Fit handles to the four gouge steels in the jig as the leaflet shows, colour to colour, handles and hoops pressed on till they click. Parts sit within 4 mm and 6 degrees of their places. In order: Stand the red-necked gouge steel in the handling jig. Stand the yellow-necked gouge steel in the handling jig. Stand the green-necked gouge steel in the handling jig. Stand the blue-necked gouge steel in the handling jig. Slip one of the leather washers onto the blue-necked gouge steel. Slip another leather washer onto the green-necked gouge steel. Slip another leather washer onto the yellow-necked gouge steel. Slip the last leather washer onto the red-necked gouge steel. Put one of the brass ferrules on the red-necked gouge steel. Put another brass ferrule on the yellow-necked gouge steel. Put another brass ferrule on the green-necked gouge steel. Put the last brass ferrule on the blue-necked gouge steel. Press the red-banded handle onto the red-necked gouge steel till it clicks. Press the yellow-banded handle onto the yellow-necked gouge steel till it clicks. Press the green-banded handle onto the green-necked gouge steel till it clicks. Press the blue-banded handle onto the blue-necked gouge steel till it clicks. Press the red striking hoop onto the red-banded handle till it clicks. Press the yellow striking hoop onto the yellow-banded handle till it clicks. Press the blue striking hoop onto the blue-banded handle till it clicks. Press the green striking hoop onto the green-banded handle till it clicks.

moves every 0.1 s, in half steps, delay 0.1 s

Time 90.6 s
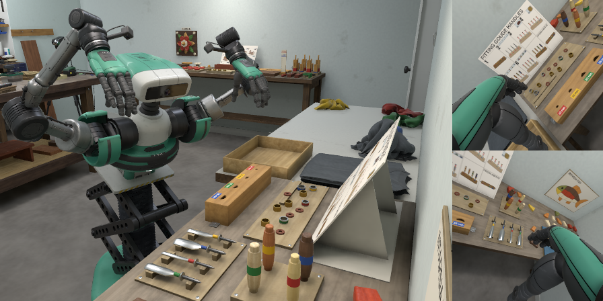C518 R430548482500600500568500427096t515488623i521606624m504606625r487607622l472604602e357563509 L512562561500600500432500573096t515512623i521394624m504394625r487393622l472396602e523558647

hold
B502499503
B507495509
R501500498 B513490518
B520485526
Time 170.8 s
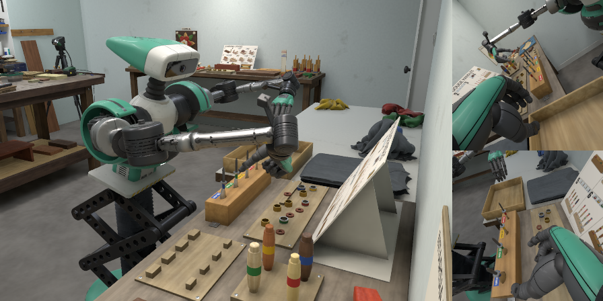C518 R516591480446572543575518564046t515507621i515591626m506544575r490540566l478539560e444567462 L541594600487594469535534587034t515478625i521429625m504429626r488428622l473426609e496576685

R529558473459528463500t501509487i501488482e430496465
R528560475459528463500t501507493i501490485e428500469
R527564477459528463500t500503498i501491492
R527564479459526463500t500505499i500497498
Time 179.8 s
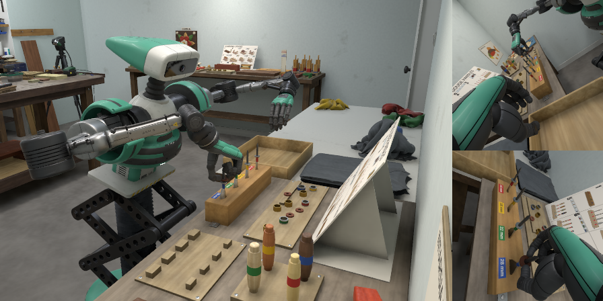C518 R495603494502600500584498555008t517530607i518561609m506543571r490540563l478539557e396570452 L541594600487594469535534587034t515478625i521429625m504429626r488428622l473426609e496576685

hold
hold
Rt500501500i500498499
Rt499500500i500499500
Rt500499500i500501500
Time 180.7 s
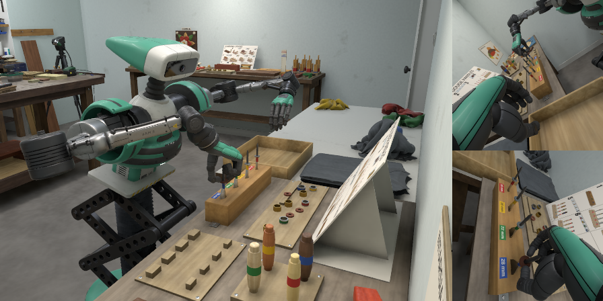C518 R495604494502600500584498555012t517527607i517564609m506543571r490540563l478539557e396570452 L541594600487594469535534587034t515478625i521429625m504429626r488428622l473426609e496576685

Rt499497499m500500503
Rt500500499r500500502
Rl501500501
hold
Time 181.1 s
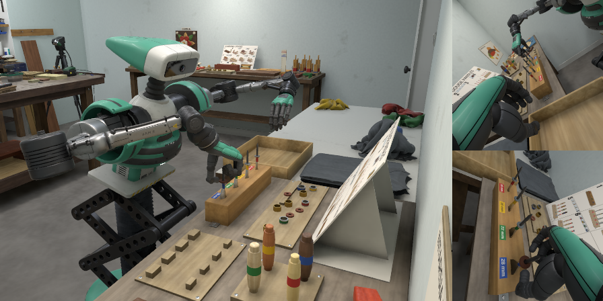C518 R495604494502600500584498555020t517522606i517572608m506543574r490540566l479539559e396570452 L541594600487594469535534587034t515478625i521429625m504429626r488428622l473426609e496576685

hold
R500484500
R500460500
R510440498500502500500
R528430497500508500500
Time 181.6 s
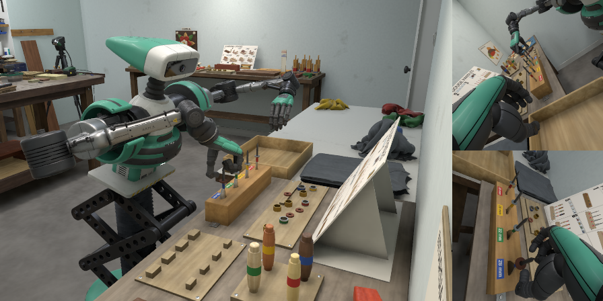C518 R495596494502600500584498554020t517522606i517572608m506543574r490540566l479539559e398568452 L541594600487594469535534587034t515478625i521429625m504429626r488428622l473426609e496576685

R558448497500516500500e554466502
R589484497500524500500e572462505
R607518494501530498500
R610542493501532498500
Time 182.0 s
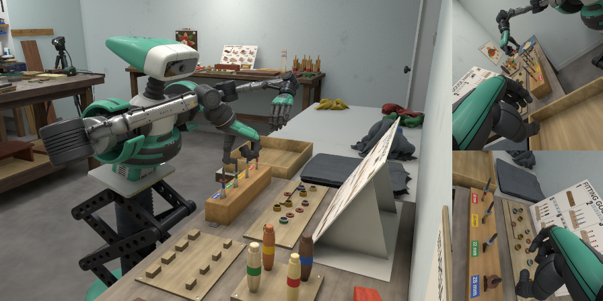C518 R512591493502600500592498540020t517522606i517572608m506543574r490540566l479539559e412561453 L541594600487594469535534587034t515478625i521429625m504429626r488428622l473426609e496575685

R603560494499532497500
R596572496499532497500
R585582495500532496500e567506516
R571590496500530496500e556510516
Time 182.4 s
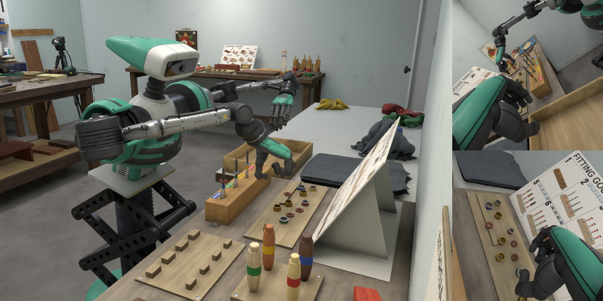C518 R533605492502600501598498518020t517522606i517572608m506543574r490540566l479539559e429562456 L541594600487594469535533587034t515478625i521429625m504429626r488428622l473426609e496576685

R552586496499524497500e543516512
R529570499499514497500e527516507
R509550500499506497500
R503524499
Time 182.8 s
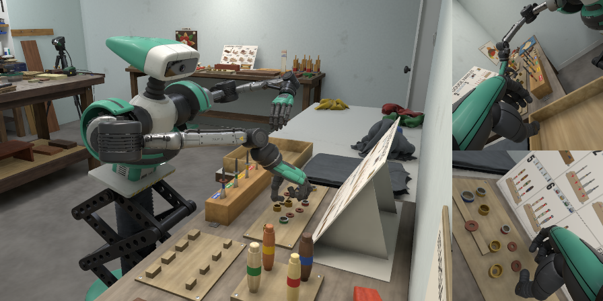C518 R540620491503600500600497506020t517522606i517572608m506543574r490540566l479539559e436565458 L541594600487594469535534587034t515478625i521429625m504429626r488428622l473426609e496576685

hold
hold
hold
R498518499500502500500
R498536499
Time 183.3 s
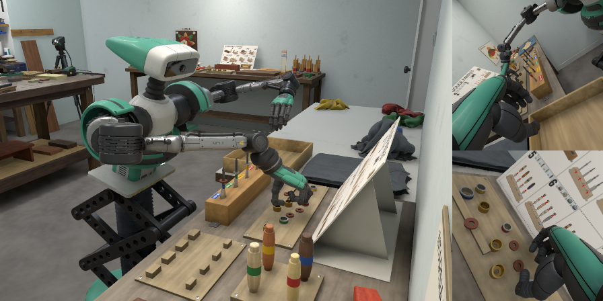C518 R541621491504600500600496506020t517522606i517572608m506543574r490540566l479539559e436566458 L541594600487594469535534587034t515478625i521429625m504429626r488428622l473426609e496576685

R500538500
R500528500
R499516502
hold
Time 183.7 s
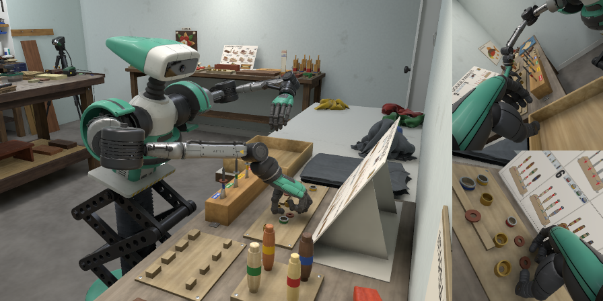C518 R540629491503600500600497505020t517522606i517572608m506543574r490540566l479539559e436568458 L541594600487594469535534587034t515478625i521429625m504429626r488428622l473426609e496576685

hold
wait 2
R498498499
hold
R500496500
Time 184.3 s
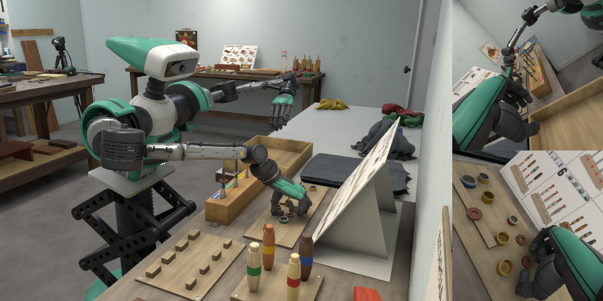C518 R540629491503600500600497505020t517522606i517572608m506543574r490540566l479539559e436568458 L541594600487594469535534587034t515478625i521429625m504429626r488428622l473426609e496576685

R500498500
hold
hold
Rt501505500i501494500
hold
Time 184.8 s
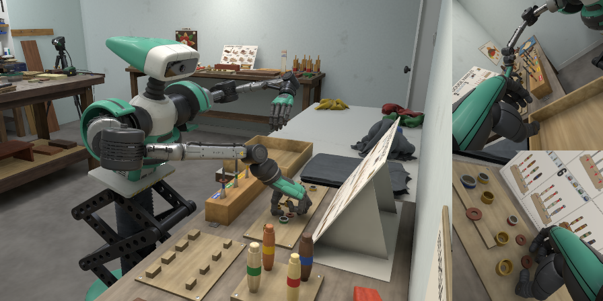C518 R540629491503600500600497505018t517523606i517571608m506543574r490540566l479539559e436568458 L541594600487594469535534587034t515478625i521429625m504429626r488428622l473426609e496576685

Rt500504500i500494500
Ri501494500
Rt500501500i501494500
Rt500502500i501494500
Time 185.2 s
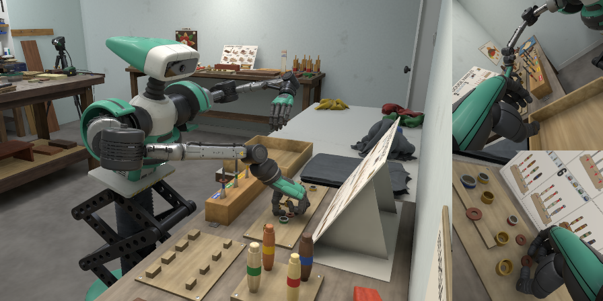C518 R540629491503600500600497505010t517528607i518562608m506543574r490540566l479539559e436568458 L541594600487594469535534587034t515478625i521429625m504429626r488428622l473426609e496576685

Rt500503500i500494500
Ri500497500
Rt500501499i500498498m500500499r500500499l500500499
R500500500m500500498r500500498l500500498
R500498500
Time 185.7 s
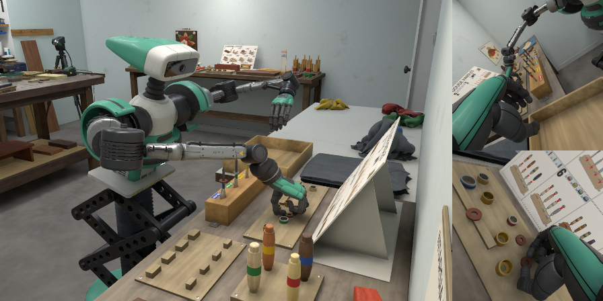C518 R540628491503600500600497505008t517529607i518560609m506543574r490540565l479539559e436568458 L541594600487594469535534587034t515478625i521429625m504429626r488428622l473426609e496576685

R500494500m500500498r500501498
R500488500
R500482500
R492466503500498500500e494484499
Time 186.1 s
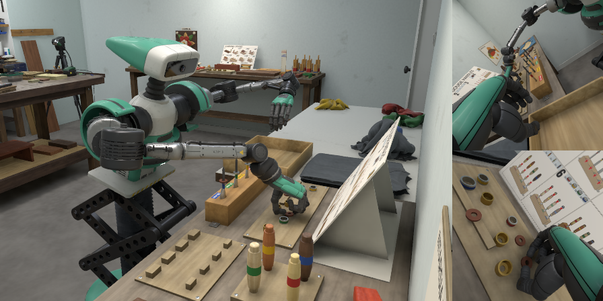C518 R540627491504600500600496505009t517528607i518560608m506543571r490541563l479539557e436568458 L541594600487594469535534587034t515478625i521429625m504429626r488428622l473426609e496576685

R480444511500496500500e484476497
R465426520500494500500e474472495
R450414529499492502500e462470492
R437416536499490502500e457472492
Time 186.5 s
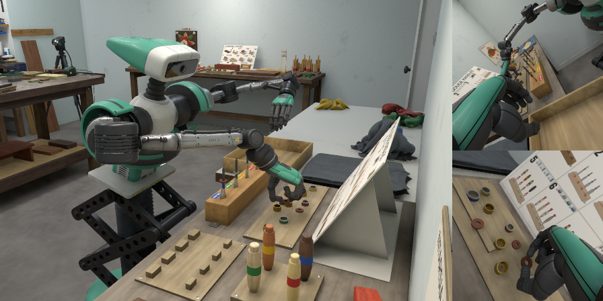C518 R535614494504600500600496508008t517528607i518560608m506543571r490541563l479539557e430562457 L541594600487594469535534587034t515478625i521429625m504429626r488428622l473426609e496576685

R431418538501490503500e455476493
R428422541501490503500e456474496
R424430543500488504500
R424436545500488504500
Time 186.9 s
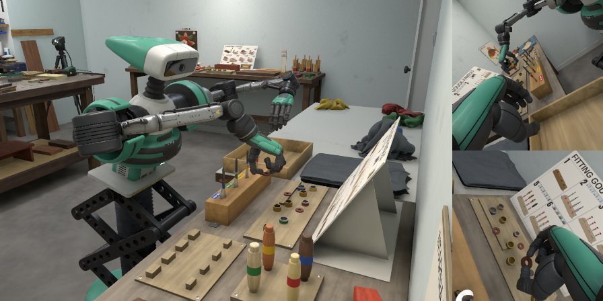C518 R520597503503600500599497516008t517528607i518560608m506543571r490541563l479539557e420557455 L541594600487594469535534587034t515478625i521429625m504429626r488428622l473426609e496576685

R422446545500490504500
R431468538499492502500
R451498527
R474512515501498503500
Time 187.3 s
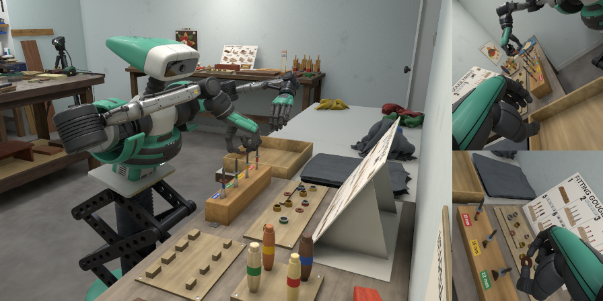C518 R505588511502600499597498522008t517528607i518560608m506543571r490541563l479539557e413556455 L541594600487594469535534587034t515478625i521429625m504429626r488428622l473426609e496576685

R491510505
hold
hold
hold
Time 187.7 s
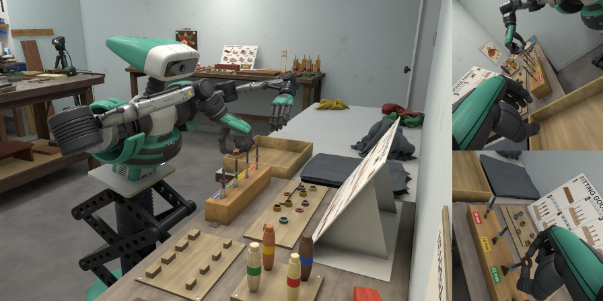C518 R503590512501600500597499523008t517528607i518560608m506543571r490541563l479539557e413557454 L541594600487594469535534587034t515478625i521429625m504429626r488428622l473426609e496576685

R501506503e501494503
R503516503499500502500
R501526503
R500534500
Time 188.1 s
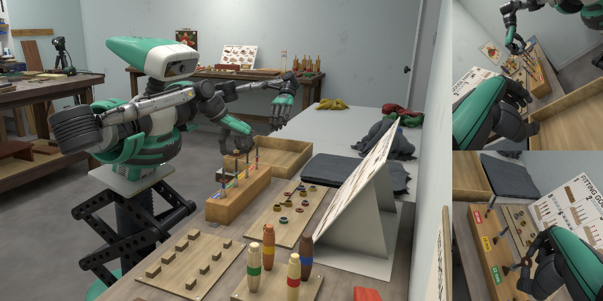C518 R504593512500600499597500523008t517528607i518560608m506543571r490541563l479539557e413557455 L541594600487594469535534587034t515478625i521429625m504429626r488428622l473426609e496576685

R498542499
R498544499
R500536500
R499524502
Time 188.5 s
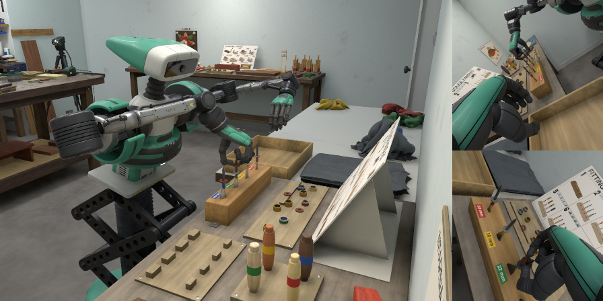C518 R504601512500600499597500523008t517528607i518560608m506543571r490541563l479539557e413560454 L541594600487594469535534587034t515478625i521429625m504429626r488428622l473426609e496576685

R499512502
hold
hold
hold
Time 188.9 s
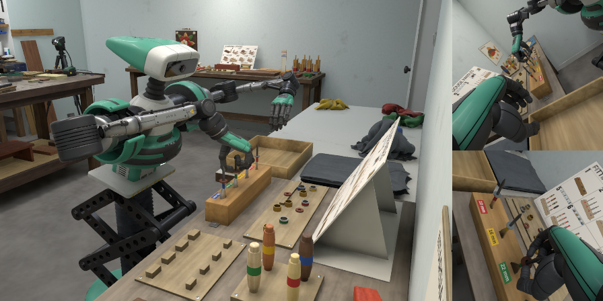C518 R504604512500600499597500523008t517528607i518560608m506543571r490541563l479539557e413561453 L541594600487594469535534587034t515478625i521429625m504429626r488428622l473426609e496576685

Ri500499499
Rt500499500i500499500
Ri500501500
Rt500498500i500502500
Rt500497500i500503500
Rt499497500i499504500
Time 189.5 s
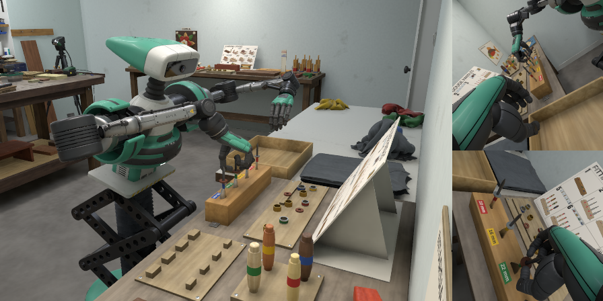C518 R504604512500600499597500523011t517527607i518562608m506543571r490541563l479539557e413561453 L541594600487594469535534587034t515478625i521429625m504429626r488428622l473426609e496576685

Rt499494500i499509500m500500501r500500501l500500501
Rt500496500m500500502r500500502
Rt500499500m500500502l500500502
Rm500500502
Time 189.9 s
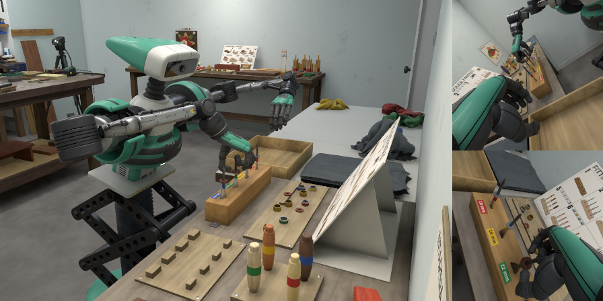C518 R504604512500600499597500523021t517521607i517571608m506543573r490541564l479539558e413561453 L541594600487594469535534587034t515478625i521429625m504429626r488428622l473426609e496576685

Rr500499501
hold
R500484500
R500456500e499478506
R508432497
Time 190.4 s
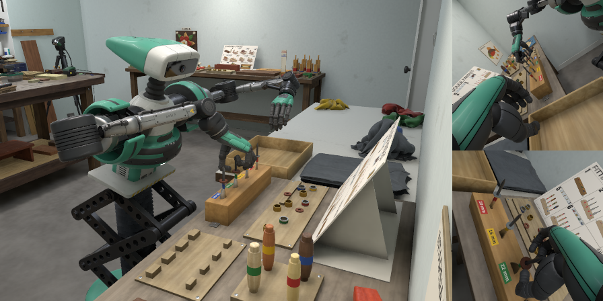C518 R504601512500600499597500523020t517522607i517571608m506543574r490540566l479539560e413559454 L541594600487594469535534587034t515478625i521429625m504429626r488428622l473426609e496576685

R521418492500496500500
R546440485500494500500
R576482476501492498500
R595526472501490498500e561504511
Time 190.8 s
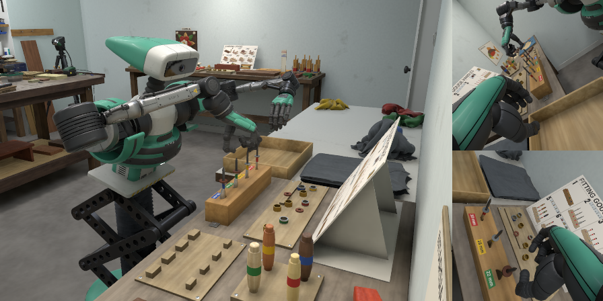C518 R511588510501600499597499526020t517522607i517571608m506543574r490540566l479539560e420555456 L541594600487594469535534587034t515478625i521429625m504429626r488428622l473426609e496575685

R599554469501490498500e561512511
R594570469502490496500
R589580471502490496500
R582586472500490496500
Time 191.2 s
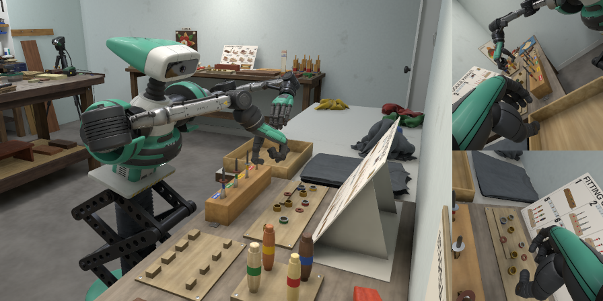C518 R531599504501600501594498533020t517522607i517571608m506543574r490540566l479539560e434560459 L541594600487594469535534587034t515478625i521429625m504429626r488428622l473426609e496576685

R577592474500492496500
R563584480500494496500e546538515
R545570487499496497500e533528514
R523544493499498497500
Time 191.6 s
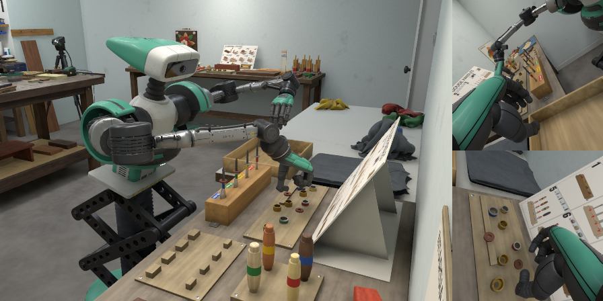C518 R546617499503600501592497538020t517522607i517571608m506543574r490540566l479539560e444568462 L541594600487594469535533587034t515478625i521429625m504429626r488428622l473426609e496575685

R508522497
hold
hold
hold
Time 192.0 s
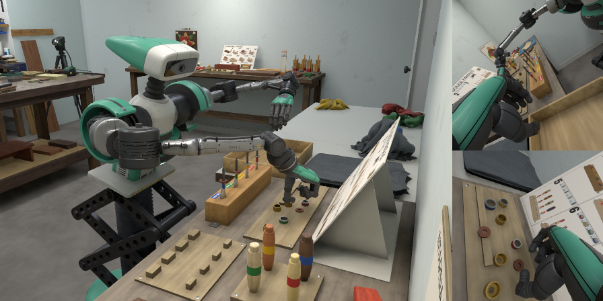C518 R548621499503600501592497539020t517522607i517571608m506543574r490540566l479539560e445569462 L541594600487594469535534587034t515478625i521429625m504429626r488428622l473426609e496575685

R500516500
R498534499
R498538499
R500528500
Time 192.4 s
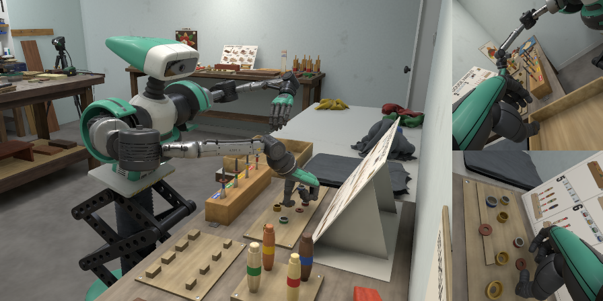C518 R548626498503600501592497539020t517522607i517571608m506543574r490540566l479539560e445571462 L541594600487594469535534587034t515478625i521429625m504429626r488428622l473426609e496575685

R500516500
hold
hold
hold
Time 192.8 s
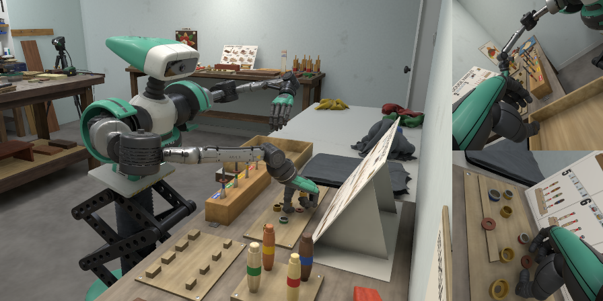C518 R548629498504600501592496539020t517522607i517571608m506543574r490540566l479539560e445572462 L541594600487594469535534587034t515478625i521429625m504429626r488428622l473426609e496575685

Rt501505500i501494500
hold
Ri500494500
Ri500494500
Rt500501500i500494500
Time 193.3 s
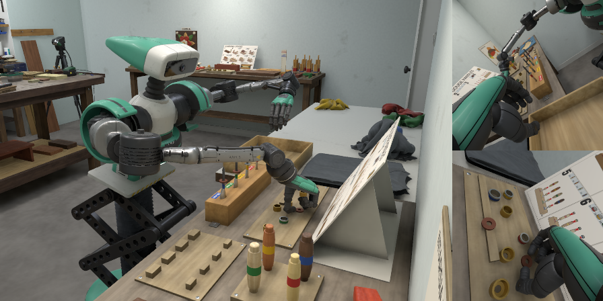C518 R548629498503600501592497539011t517527607i518564608m506543574r490540566l479539560e445572462 L541594600487594469535534587034t515478625i521429625m504429626r488428622l473426609e496575685

Rt500502500i501494500
Rt500504500i501494500
Rt500501499i500498499
Ri500498498m500500499r500500499l500500499
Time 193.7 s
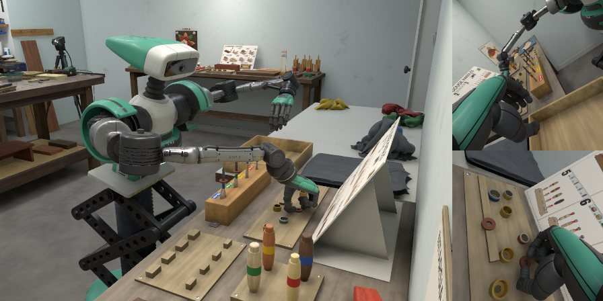C518 R548628498504600501592496539009t518528608i518560609m506543574r490540566l479539560e445572462 L541594600487594469535534587034t515478625i521429625m504429626r488428622l473426609e496575685

Rm500500498r500501498l500500498
R500498500t500503499i501497499m500500497
R500494500r500500498l501500498
R500488500
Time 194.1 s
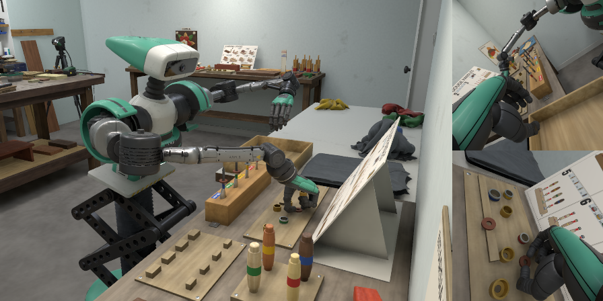C518 R548628498503600501592497539008t518529607i518560609m506543571r490541564l479539557e445572462 L541594600487594469535534587034t515478625i521429625m504429626r488428622l473426609e496575685

R499480502
R492464508
R479440517e483464495
R464422532
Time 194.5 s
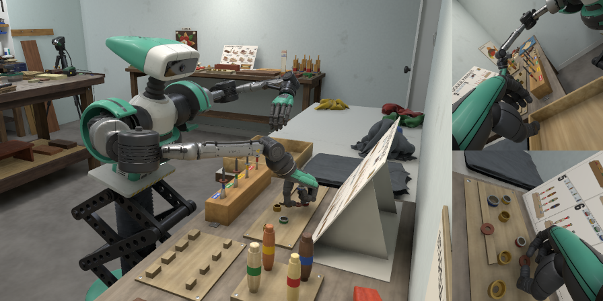C518 R547621500504600501592496539007t518529607i518561609m506543571r491540563l479539557e443568461 L541594600487594469535534587034t515478625i521429625m504429626r488428622l473426609e496575685

R450414546
R440416552499500502500
R434420556
R430424561500498504500e470458498 Le499500502
